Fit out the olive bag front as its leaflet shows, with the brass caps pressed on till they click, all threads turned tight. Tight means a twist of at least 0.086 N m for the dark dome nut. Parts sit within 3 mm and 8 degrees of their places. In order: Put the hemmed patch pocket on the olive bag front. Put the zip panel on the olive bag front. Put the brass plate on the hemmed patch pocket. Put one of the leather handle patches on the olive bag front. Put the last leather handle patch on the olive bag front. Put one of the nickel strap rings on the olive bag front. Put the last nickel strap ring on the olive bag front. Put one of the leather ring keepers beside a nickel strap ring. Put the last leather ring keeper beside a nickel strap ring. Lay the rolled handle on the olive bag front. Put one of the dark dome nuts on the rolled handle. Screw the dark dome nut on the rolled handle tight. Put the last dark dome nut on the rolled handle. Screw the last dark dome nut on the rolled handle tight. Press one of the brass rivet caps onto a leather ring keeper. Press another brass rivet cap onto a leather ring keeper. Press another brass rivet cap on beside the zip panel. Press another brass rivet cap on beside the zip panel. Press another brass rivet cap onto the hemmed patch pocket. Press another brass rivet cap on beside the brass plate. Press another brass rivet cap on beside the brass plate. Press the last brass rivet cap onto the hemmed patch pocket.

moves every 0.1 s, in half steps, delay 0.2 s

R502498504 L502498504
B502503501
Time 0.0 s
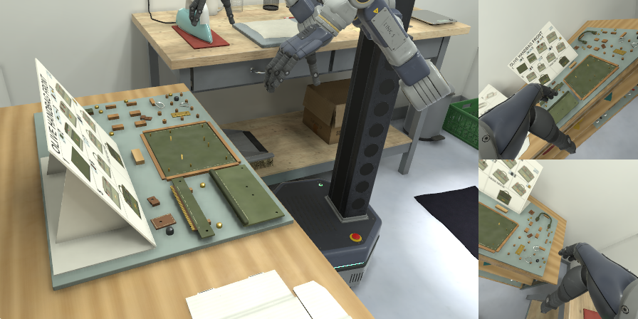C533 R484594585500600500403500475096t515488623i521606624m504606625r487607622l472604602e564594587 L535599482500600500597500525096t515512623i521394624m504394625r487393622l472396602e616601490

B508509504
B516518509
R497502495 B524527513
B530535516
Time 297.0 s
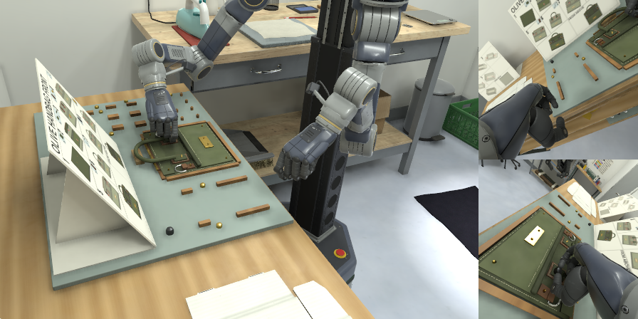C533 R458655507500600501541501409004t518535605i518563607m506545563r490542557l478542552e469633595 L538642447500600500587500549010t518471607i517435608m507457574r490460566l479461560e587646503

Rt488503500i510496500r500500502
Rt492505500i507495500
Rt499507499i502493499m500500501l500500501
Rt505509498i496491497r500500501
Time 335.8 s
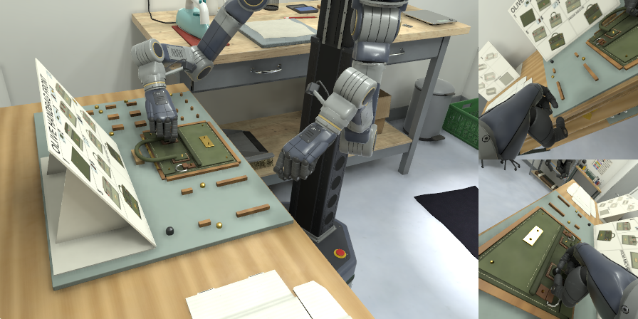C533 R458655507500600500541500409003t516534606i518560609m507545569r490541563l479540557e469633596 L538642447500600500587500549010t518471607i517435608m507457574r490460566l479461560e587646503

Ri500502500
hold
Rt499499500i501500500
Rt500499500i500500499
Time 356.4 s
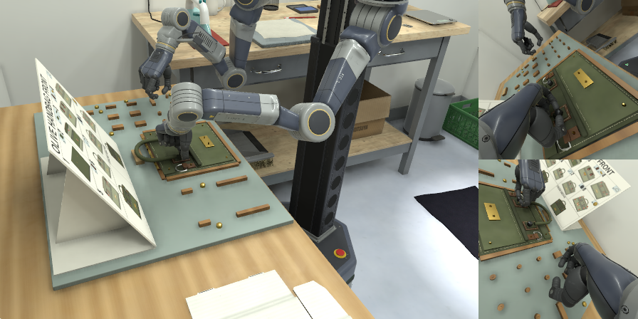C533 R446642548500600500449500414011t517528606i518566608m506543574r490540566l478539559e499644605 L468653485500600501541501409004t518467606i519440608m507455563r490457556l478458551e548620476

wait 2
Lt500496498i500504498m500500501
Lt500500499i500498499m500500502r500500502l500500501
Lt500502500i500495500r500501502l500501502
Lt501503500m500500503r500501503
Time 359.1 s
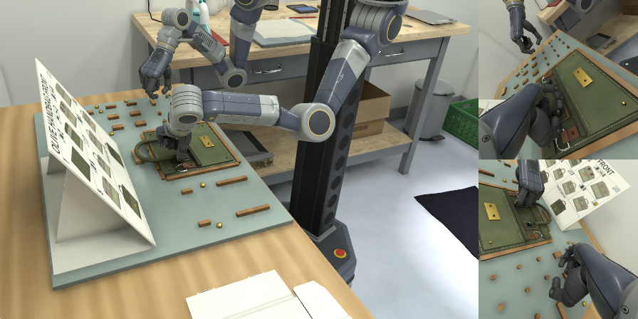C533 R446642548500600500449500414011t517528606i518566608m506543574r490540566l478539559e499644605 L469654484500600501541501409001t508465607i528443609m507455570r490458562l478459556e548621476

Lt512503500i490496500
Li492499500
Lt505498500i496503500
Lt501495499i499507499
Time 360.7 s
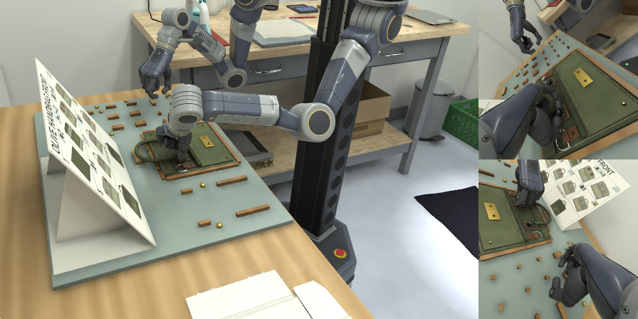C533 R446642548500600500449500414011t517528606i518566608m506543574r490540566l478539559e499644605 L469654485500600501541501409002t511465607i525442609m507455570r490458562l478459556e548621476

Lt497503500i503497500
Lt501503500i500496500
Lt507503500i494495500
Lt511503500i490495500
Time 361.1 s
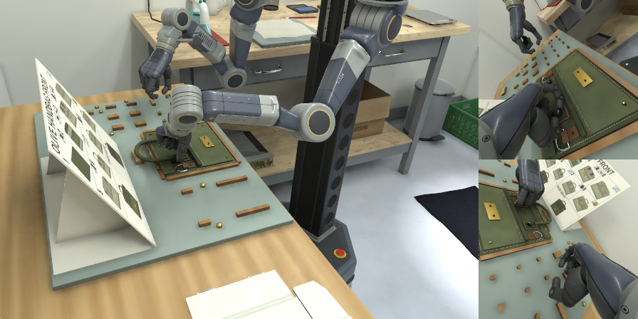C533 R446642548500600500449500414011t517528606i518566608m506543574r490540566l478539559e499644605 L468655485500600501541501409003t507466606i529441608m507455570r490458562l478459556e548621476

Lt510502500i490497500
Lt506500500i494501500
Lt502496499i498506499
Lt501493498i501509498
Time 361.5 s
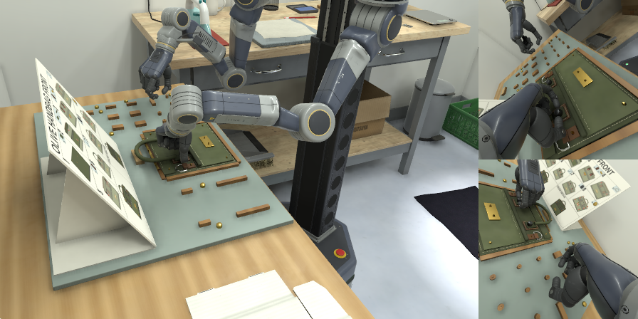C533 R446642548500600500449500414011t517528606i518566608m506543574r490540566l478539559e499644605 L468655484500600501541501409008t515469606i522436608m507455570r490458562l478459556e548621476

Lt499494499i501508498
hold
Lt498495499i502506498
Lt498494498
Lt497494497i504506497
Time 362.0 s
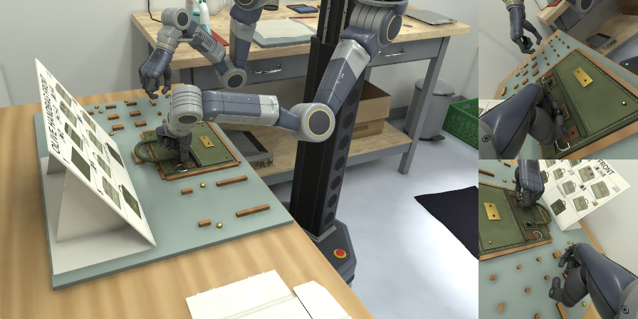C533 R446642548500600500449500414011t517528606i518566608m506543574r490540566l478539559e499644605 L468654485500600501541501409005t518467607i518440608m507455570r490458562l478459556e548621476

Lt497493497i504507497
Lt497493497
Lt498492498i502508497
Lt498492498
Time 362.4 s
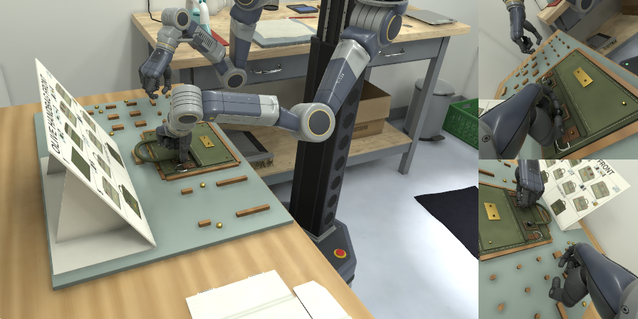C533 R446642548500600500449500414011t517528606i518566608m506543574r490540566l478539559e499644605 L468654484500600501541501409004t514466606i522440608m507455570r490458562l478459556e548621476

Lt497498500i502502500
Lt497501500i502499500
Lt497503500i503497500
Lt500503499i501497499
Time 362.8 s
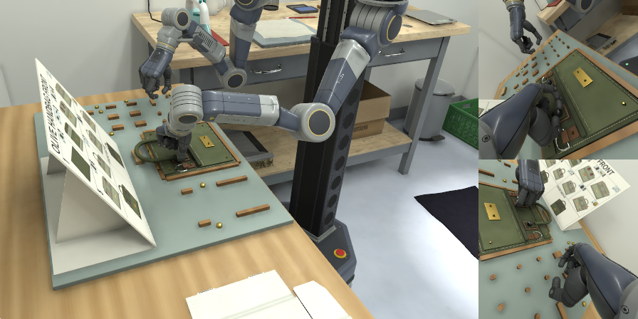C533 R446642548500600500449500414011t517528606i518566608m506543574r490540566l478539559e499644605 L469654484500600501541501409000t509464606i527443608m507455570r490458562l478459556e548621476

Lt504503500i496496500
Lt509503500i491495500
Lt511503500i489496500
Lt509501499i493500499
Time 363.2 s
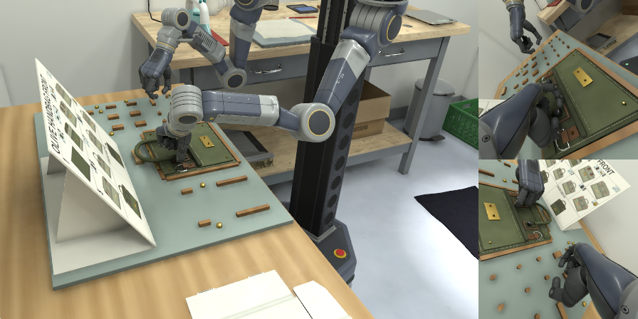C533 R446642548500600500449500414011t517528606i518566608m506543574r490540566l478539559e499644605 L468655484500600501541501409005t508467606i528439608m507455570r490458562l478459556e548621476

Lt504498499i497504499
Lt501494499i500508498
Lt500493499i501508498
Lt499494499
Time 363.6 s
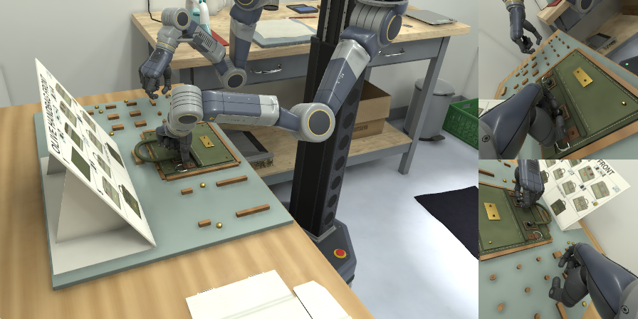C533 R446642548500600500449500414011t517528606i518566608m506543574r490540566l478539559e499644605 L468655484500600501541501409008t519469606i518437608m507455570r490458562l478459556e548621476

Lt498495498
Li502506498
Lt497494498i503506498
Lt496494499i504507498
Lt496493498i504507497
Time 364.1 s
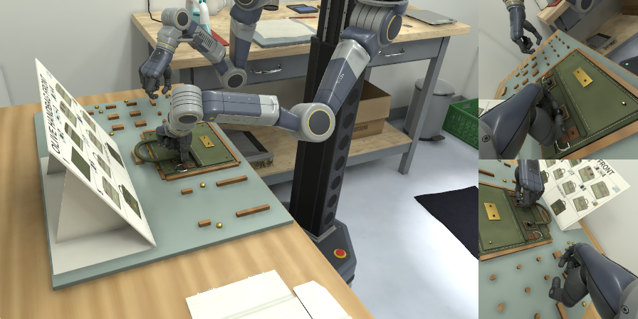C533 R446642548500600500449500414011t517528606i518566608m506543574r490540566l478539559e499644605 L468654484500600501541501409004t518467606i518440608m507455570r490458562l478459556e548621476

Lt497492498i503508497
Lt498492498
Li500507497
Lt497500500i502501500
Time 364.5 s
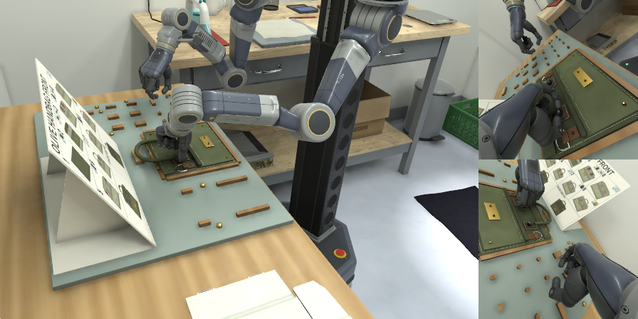C533 R446642548500600500449500414011t517528606i518566608m506543574r490540566l478539559e499644605 L468654485500600501541501409002t512466606i525441608m507455570r490458562l478459556e548621476

Lt497502500i503498500
Lt498503500i502497500
Lt502503500i498495500
Lt508504500i493495500
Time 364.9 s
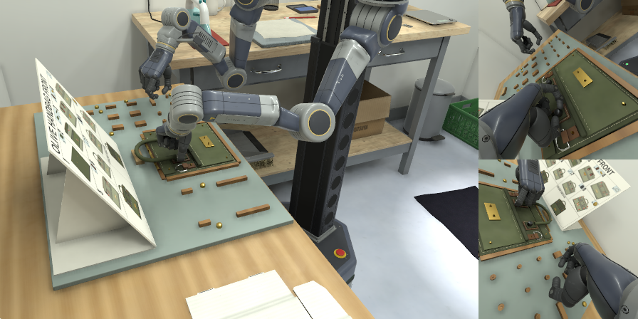C533 R446642548500600500449500414011t517528606i518566608m506543574r490540566l478539559e499644605 L469654484500600501541501409000t508464606i528443608m507455570r490458562l478459556e548621476

Lt511503500i489496500
Lt510502499i491499499
Lt505499499i495502499
Lt502496499i499506499
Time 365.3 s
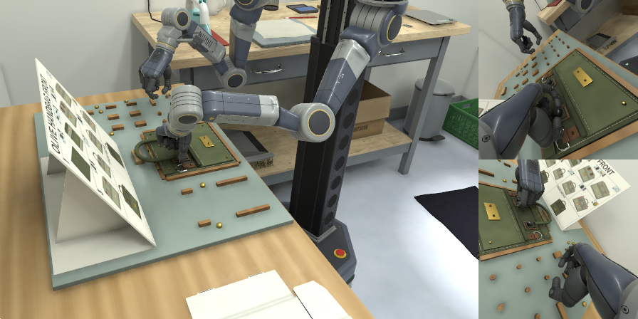C533 R446642548500600500449500414011t517528606i518566608m506543574r490540566l478539559e499644605 L468655484500600501541501409008t514469606i523436608m507455570r490458562l478459556e548621476

Lt500493499i501508499
Lt499494499i501507498
hold
Lt498495498i502506497
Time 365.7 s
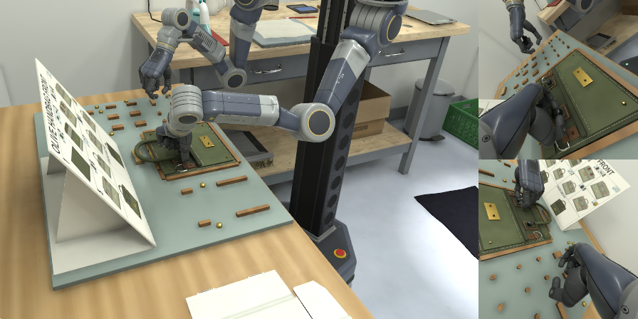C533 R446642548500600500449500414011t517528606i518566608m506543574r490540566l478539559e499644605 L468654484500600501541501409005t519467606i518440608m507455570r490458562l478459556e548621476

Lt497494498i503506498
Lt496494498i504507498
Lt496493498
Lt497493498i503508497
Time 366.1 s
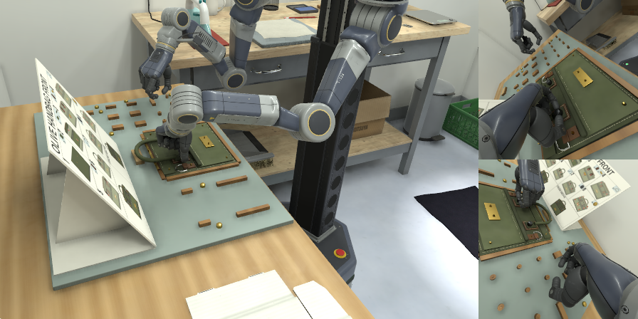C533 R446642548500600500449500414011t517528606i518566608m506543574r490540566l478539559e499644605 L468654484500600501541501409004t516467607i520440608m507455570r490458562l478459556e548621476

Lt498492498
hold
Lt498499499i502502499
Lt497501499i503499499
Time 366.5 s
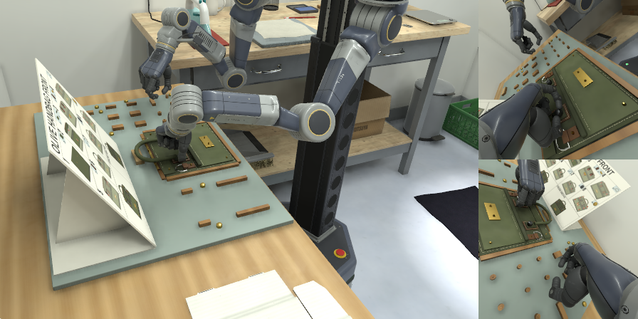C533 R446642548500600500449500414011t517528606i518566608m506543574r490540566l478539559e499644605 L468654485500600501541501409001t510465607i526442609m507455570r490458562l478459556e548621476

Lt497502499i503498499
Lt500503500i500496500
Lt505503500i495495500
Lt510503500i491495500
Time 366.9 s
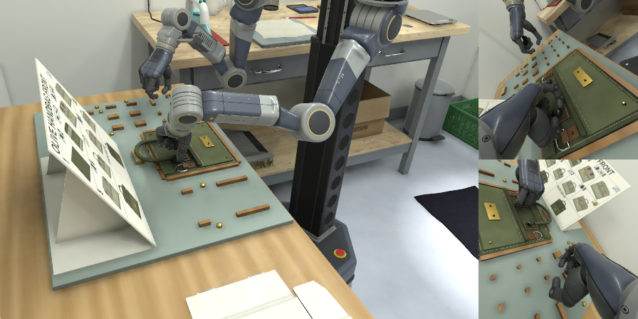C533 R446642548500600500449500414011t517528606i518566608m506543574r490540566l478539559e499644605 L468655484500600501541501409003t507466606i529441608m507455570r490458562l478459556e548621476

Lt511503500i490497500
Lt507500500i493501500
Lt503497499i497505499
Lt500494499i500508498
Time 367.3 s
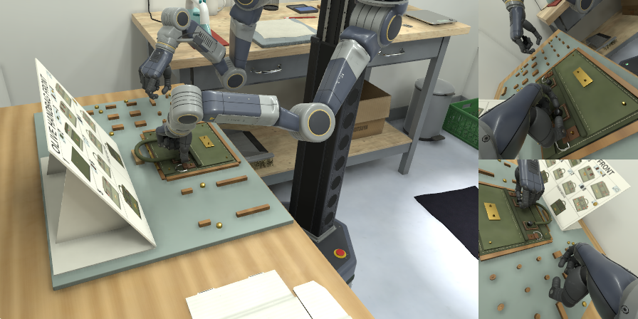C533 R446642548500600500449500414011t517528606i518566608m506543574r490540566l478539559e499644605 L468655484500600501541501409008t516469606i521436608m507455570r490458562l478459556e548621476

Lt499494499i501508498
hold
Lt499495498i502506498
Lt498494498
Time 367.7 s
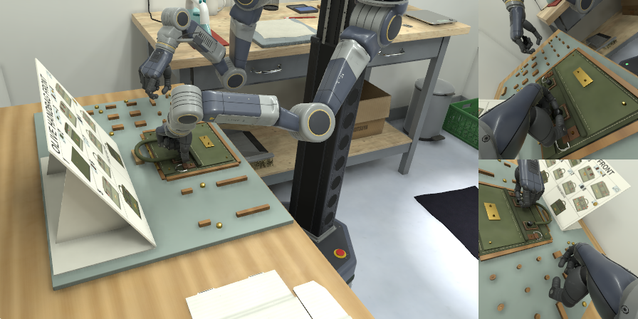C533 R446642548500600500449500414011t517528606i518566608m506543574r490540566l478539559e499644605 L468655485500600501541501409005t518467606i518440608m507455570r490458562l478459556e548621476

Lt497494498i504506498
Lt496493498
Lt496493498i503507498
Lt497492498i502508497
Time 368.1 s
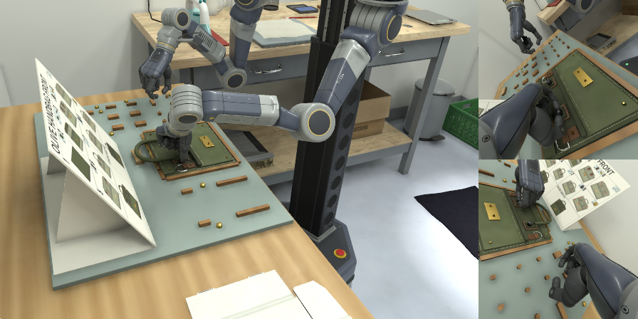C533 R446642548500600500449500414011t517528606i518566608m506543574r490540566l478539559e499644605 L468654485500600501541501409004t515467607i521440608m507455570r490458562l478459556e548621476

hold
Lt497498500i502503499
Lt497500499i502500499
Lt496502499i502498499
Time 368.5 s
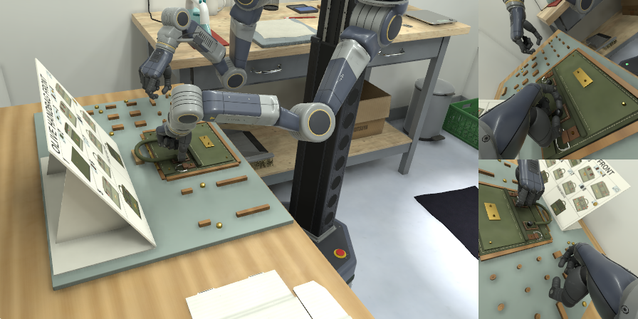C533 R446642548500600500449500414011t517528606i518566608m506543574r490540566l478539559e499644605 L469654485500600501541501409001t510465607i527442609m507455570r490458562l478459556e548621476

Lt499503499i502497499
Lt504503500i498495500
Lt509503500i493495500
Lt511503500i489496500
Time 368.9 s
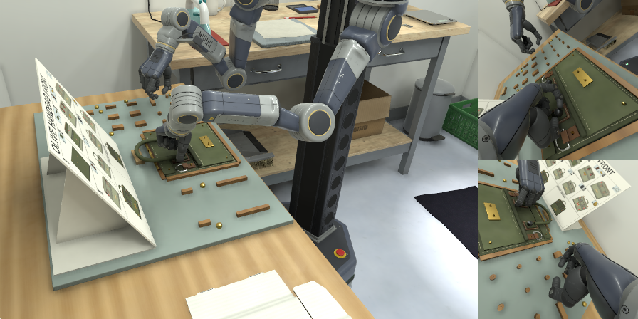C533 R446642548500600500449500414011t517528606i518566608m506543574r490540566l478539559e499644605 L468655484500600501541501409004t507466606i529440607m507455570r490458562l478459556e548621476

Lt509501500i492499500
Lt505499500i496503500
Lt502495499i500507499
Lt500493498i501509498
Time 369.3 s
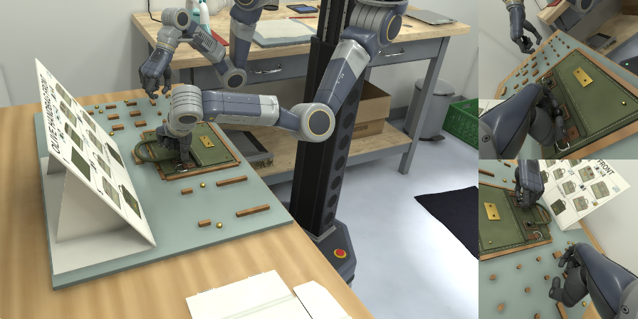C533 R446642548500600500449500414011t517528606i518566608m506543574r490540566l478539559e499644605 L468655484500600501541501409009t518469606i519436608m507455570r490458562l478459556e548621476

Lt499494498
Lt498495499
Lt498494498i502506497
Lt497494498i503506497
Lt496493498
Lt496493498i503507498
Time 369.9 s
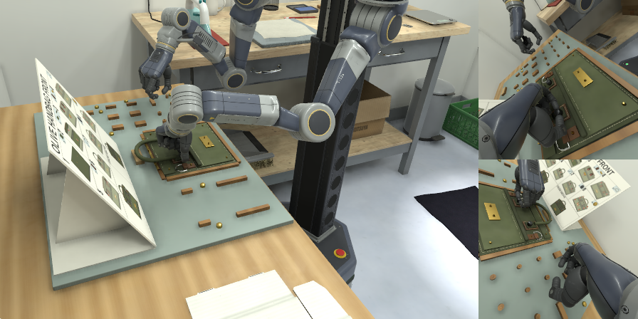C533 R446642548500600500449500414011t517528606i518566608m506543574r490540566l478539559e499644605 L468654485500600501541501409005t518467607i519440608m507455570r490458562l478459556e548621476

Lt497493498i503508498
Lt498492498
Li500507497
Lt498499500i502501499
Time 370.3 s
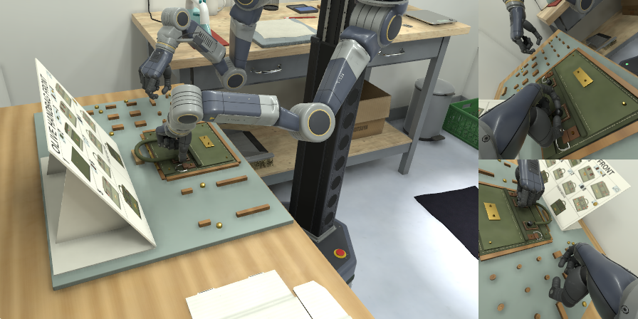C533 R446642548500600500449500414011t517528606i518566608m506543574r490540566l478539559e499644605 L468654485500600501541501409002t512466607i524441609m507455570r490458562l478459556e548621476

Lt497502499i503498499
hold
Lt501503500i499496500
Lt507504500i494495500
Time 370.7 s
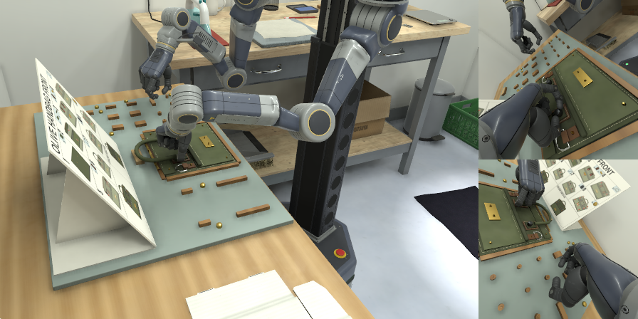C533 R446642548500600500449500414011t517528606i518566608m506543574r490540566l478539559e499644605 L468654484500600501541501409001t508464606i528442608m507455570r490458562l478459556e548621476

Lt511504500i490495500
Lt510503500i490497500
Lt506499500i494501500
Lt502496499i498506499
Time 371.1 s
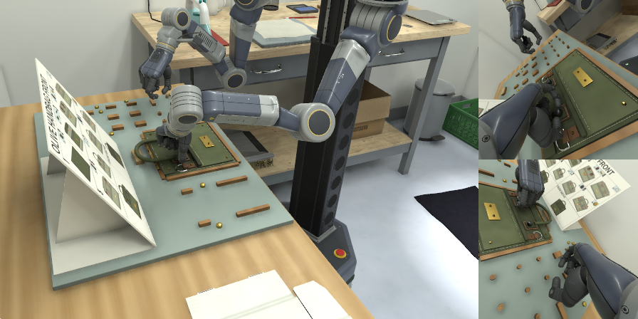C533 R446642548500600500449500414011t517528606i518566608m506543574r490540566l478539559e499644605 L468655484500600501541501409008t513469606i524437608m507455570r490458562l478459556e548621476

Lt501493499i501509498
Lt499494499i501508498
Li501506498
Lt498495498i502506498
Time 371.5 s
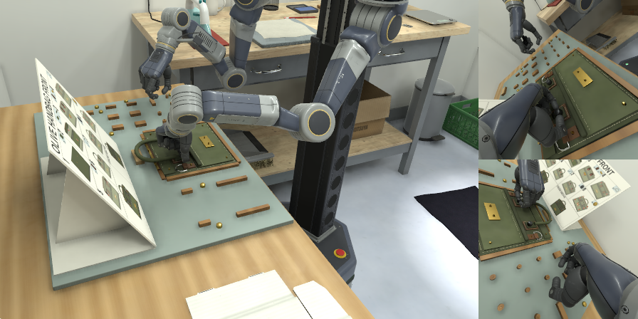C533 R446642548500600500449500414011t517528606i518566608m506543574r490540566l478539559e499644605 L468655484500600501541501409005t519467606i518439608m507455570r490458562l478459556e548621476

Lt498494498i503506498
Lt497494498
Lt496493498i503507497
Li503507497
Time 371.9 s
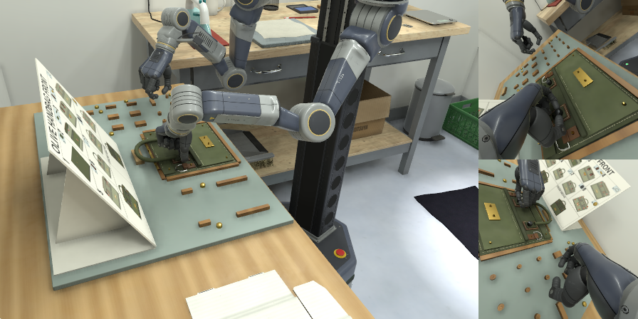C533 R446642548500600500449500414011t517528606i518566608m506543574r490540566l478539559e499644605 L468654485500600501541501409004t517467606i519440609m507455570r490458562l478459556e548621476

Lt497492498i502508497
Li501508497
Lt497498499i502503499
Lt497501499i503500499
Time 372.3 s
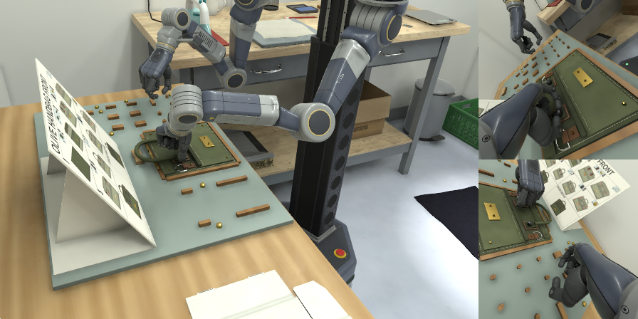C533 R446642548500600500449500414011t517528606i518566608m506543574r490540566l478539559e499644605 L468654485500600501541501409002t511465607i525442609m507455570r490458562l478459556e548621476

Lt497502499i503497499
Lt500503500i501496500
Lt504503500i496495500
Lt509503500i491495500
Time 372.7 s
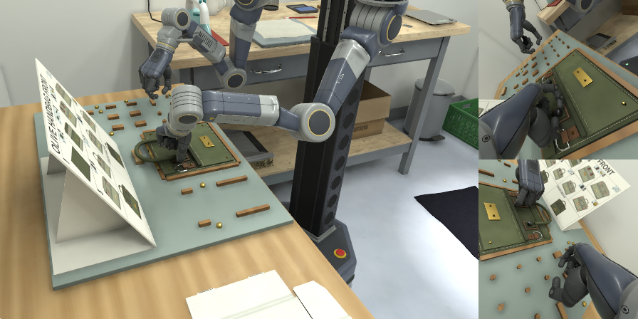C533 R446642548500600500449500414011t517528606i518566608m506543574r490540566l478539559e499644605 L468655484500600501541501409003t507466606i529441608m507455570r490458562l478459556e548621476

Lt511503500i489497500
Lt508501500i493500500
Lt504498499i497504499
Lt501494499i500508498
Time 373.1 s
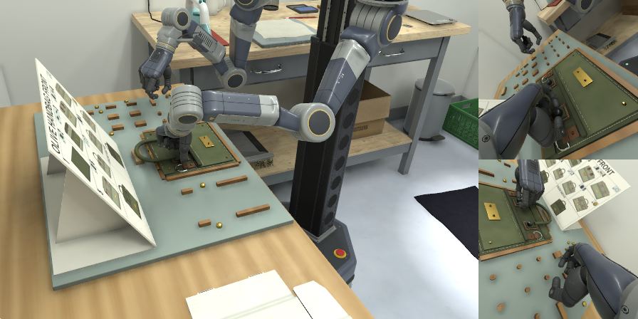C533 R446642548500600500449500414011t517528606i518566608m506543574r490540566l478539559e499644605 L468655484500600501541501409009t517469606i519436608m507455570r490458562l478459556e548621476

Lt500493499i501508498
Lt499494499
Lt498495498
Lt497495498i502506498
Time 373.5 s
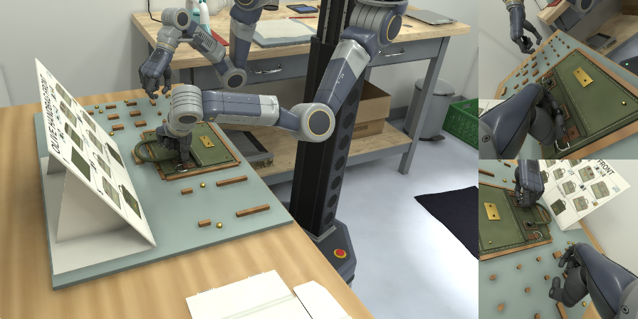C533 R446642548500600500449500414011t517528606i518566608m506543574r490540566l478539559e499644605 L468655484500600501541501409005t519467606i518440608m507455570r490458562l478459556e548621476

Lt497494498i503506498
Lt497494498i504507497
Lt497493498i504507497
Lt497492498i503508497
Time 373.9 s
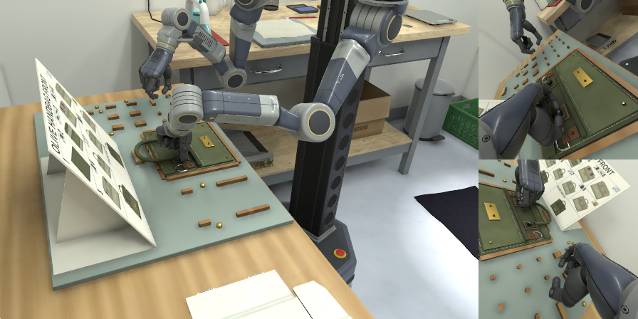C533 R446642548500600500449500414011t517528606i518566608m506543574r490540566l478539559e499644605 L468654485500600501541501409004t515467606i520440608m507455570r490458562l478459556e548621476

Lt498492498
hold
Lt497500500i501501500
Lt496502500i503498500
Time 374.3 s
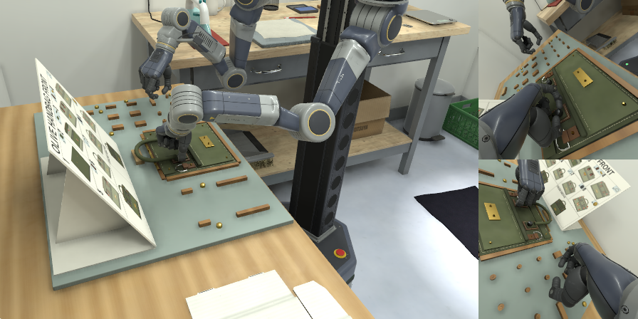C533 R446642548500600500449500414011t517528606i518566608m506543574r490540566l478539559e499644605 L469654484500600501541501409001t510465607i527442608m507455570r490458562l478459556e548620476

Lt497503500
Lt502503500i499495500
Lt508503499i493495499
Lt511503499i489496499
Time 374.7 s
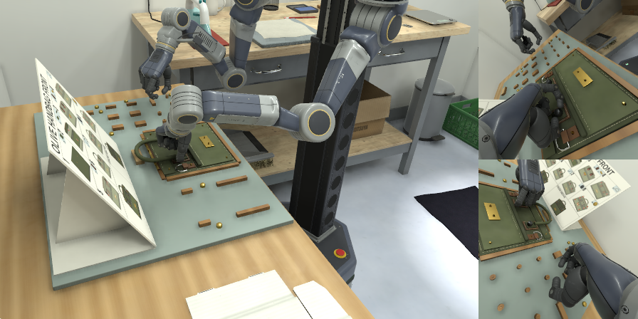C533 R446642548500600500449500414011t517528606i518566608m506543574r490540566l478539559e499644605 L468655484500600501541501409003t507466606i529441608m507455570r490458562l478459556e548621476

Lt510502500
Lt506499500i495502500
Lt502496499i499506499
Lt500493499i500509499
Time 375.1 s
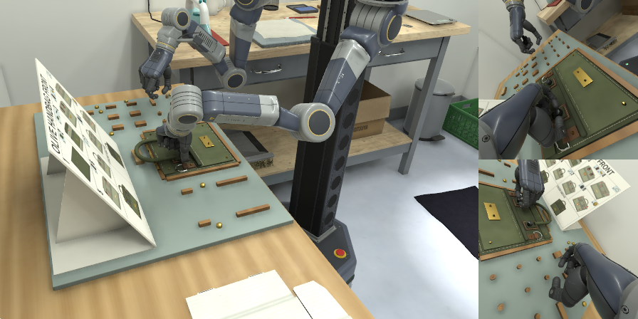C533 R446642548500600500449500414011t517528606i518566608m506543574r490540566l478539559e499644605 L468655484500600501541501409009t517469606i519436607m507455570r490458562l478459556e548621476

Lt499494498i501507498
Lt498495499
Li502506497
Lt497494498i503506498
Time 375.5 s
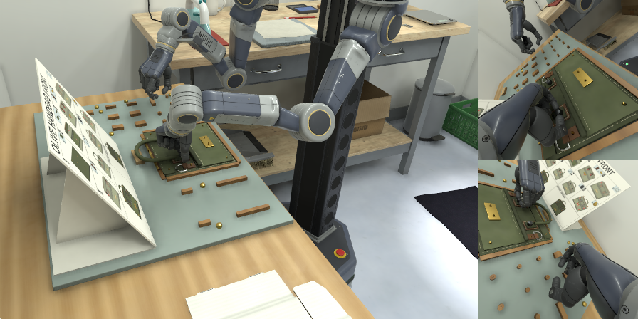C533 R446642548500600500449500414011t517528606i518566608m506543574r490540566l478539559e499644605 L468654485500600501541501409005t519467606i518440608m507455570r490458562l478459556e548621476

Lt497494498i504506498
Lt496493498i503507498
Lt497493498i503507497
Lt498492498i502508497
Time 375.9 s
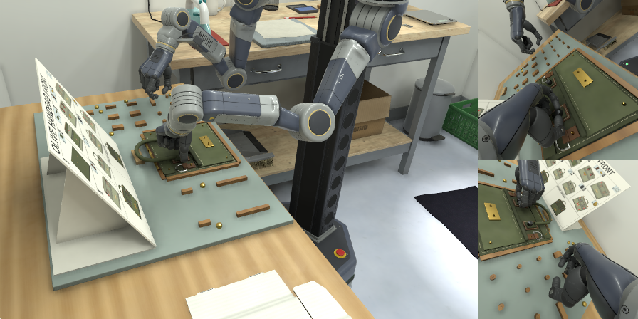C533 R446642548500600500449500414011t517528606i518566608m506543574r490540566l478539559e499644605 L468654485500600501541501409004t515466607i522440609m507455570r490458562l478459556e548621476

Lt499492498
Lt497498499i501502499
Lt496501499i502498499
Lt496502499
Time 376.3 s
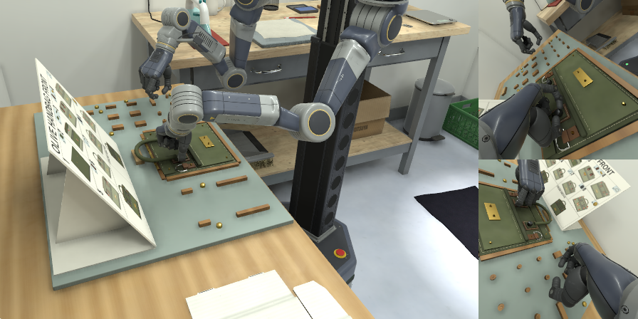C533 R446642548500600500449500414011t517528606i518566608m506543574r490540566l478539559e499644605 L469654484500600501541501409000t510464607i527443608m507455570r490458562l478459556e548621476

Lt500503500i500496500
Lt506504500i496495500
Lt511504500i491495500
Lt511503500i490497500
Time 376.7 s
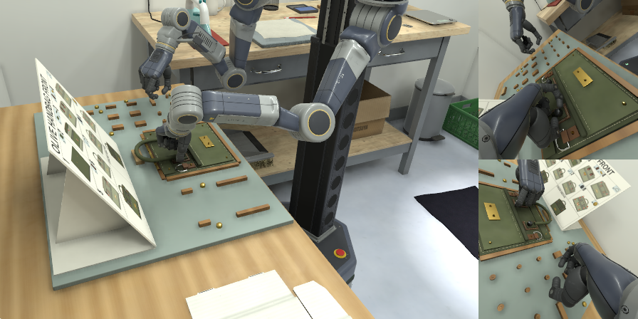C533 R446642548500600500449500414011t517528606i518566608m506543574r490540566l478539559e499644605 L468655484500600501541501409004t507466606i528440608m507455570r490458562l478459556e548621476

Lt507500500i493501500
Lt503497499i497505499
Lt501494499i501508499
Lt499493498i501508498
